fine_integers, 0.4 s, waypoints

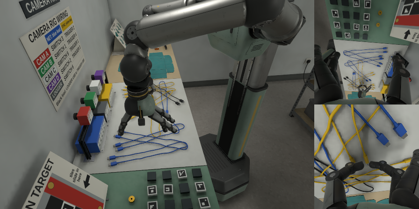R 442 -318 40, 4 -10 -99, 94 -32 7, 10, tips 0 -15 129, 23 103 129, 0 13 131, -23 103 129. L 644 280 335, 1 0 -100, 94 -33 1, 126, tips 0 76 145, 23 -102 129, 0 -74 147, -23 -102 129. Base. Camera 748 715 791, -27 -74 -62, -92 38 -5
44195,-31754,4019,24746,17596,-371,1035,0,-1496,12899,2303,10293,12862,0,1309,13052,-2303,10293,12862,64435,27977,33484,25543,18176,80,12610,0,7554,14499,2303,-10216,12919,0,-7408,14653,-2303,-10216,12919,0,0,0

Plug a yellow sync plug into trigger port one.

44393,-30722,143,24704,17674,-447,1206,0,-1577,12910,2303,10284,12872,0,1336,13055,-2303,10284,12872,64483,28009,33444,25538,18173,80,12610,0,7574,14486,2303,-10189,12985,0,-7408,14653,-2303,-10189,12985,17,5,3
